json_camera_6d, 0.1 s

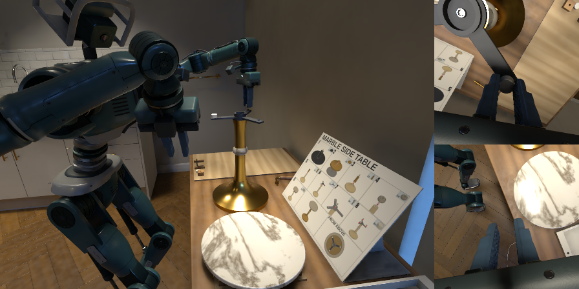R -84 12 513, 6 71 70, 100 -2 -7, 21. L 122 -162 946, 4 94 35, -35 -31 88, 19. Base. Camera 559, -4 -94 -35
{"right": {"position": [-0.084, 0.012, 0.513], "rotation": [0.035, -0.707, 0.707, 0.997, -0.020, -0.069], "gripper": 0.021}, "left": {"position": [0.122, -0.162, 0.946], "rotation": [-0.936, 0.161, -0.315, -0.351, -0.312, 0.883], "gripper": 0.019}, "base": [0.000, 0.000, 0.000]}

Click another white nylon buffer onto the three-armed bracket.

{"right": {"position": [-0.084, 0.012, 0.513], "rotation": [0.035, -0.707, 0.707, 0.997, -0.020, -0.069], "gripper": 0.021}, "left": {"position": [0.122, -0.154, 0.949], "rotation": [-0.935, 0.160, -0.316, -0.351, -0.313, 0.883], "gripper": 0.000}, "base": [0.000, 0.000, 0.000]}
